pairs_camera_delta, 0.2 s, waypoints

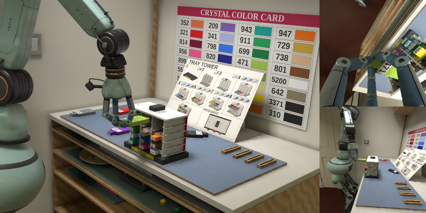R -128 51 1239, 3 94 33, 72 -25 64, 13, tips 0 -9 141, 16 5 145, -18 7 145. Base. Camera 527, 5 -96 -26

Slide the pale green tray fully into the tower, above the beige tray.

position x=-4 y=+16 z=+14 rotation rx=+0.2 ry=-3.2 rz=-1.4 grip=-13 thumb thumb_x=+0 thumb_y=+8 thumb_z=-5 index index_x=-27 index_y=-7 index_z=-16 middle middle_x=+27 middle_y=-9 middle_z=-15 | base forward=+0 left=+0 turn_left=+0.0
